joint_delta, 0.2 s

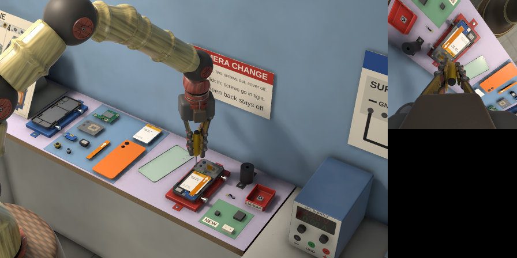R joints 13 22 29 81 1 48 115, 641 -134 107, 0 1 -100, -78 62 0, 15. Torso joints 248. Camera -438 -1000 1280, 61 49 -62, 63 -78 0

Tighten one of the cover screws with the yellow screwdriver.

R500501499498498504229485
